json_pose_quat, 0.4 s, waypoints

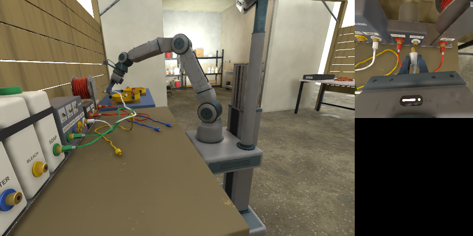R 624 -275 207, 59 -2 -81, 12 -99 12, 21. Base. Camera 410 800 350, -19 -93 -32, -98 21 -3
{"arm": {"position": [0.624, -0.275, 0.207], "rotation": [0.038, 0.947, 0.077, 0.309], "gripper": 0.021}, "base": [0.000, 0.000, 0.000]}

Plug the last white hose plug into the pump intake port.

{"arm": {"position": [0.646, -0.289, 0.095], "rotation": [0.063, 0.946, 0.032, 0.317], "gripper": 0.000}}
